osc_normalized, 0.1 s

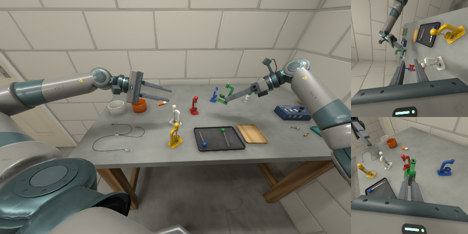R 724 109 977, -14 76 -63, 96 -7 -28, 9. L 503 335 1033, 63 -70 -33, -44 3 -90, 31. Camera 126 49 1286, 65 42 -63, 54 -84 0

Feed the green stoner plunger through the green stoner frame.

[0.002, 0.002, -0.001, 0.000, 0.000, 0.000, 1.00, 0.092, -0.087, 0.003, 0.093, 0.025, -0.053, 0.51]
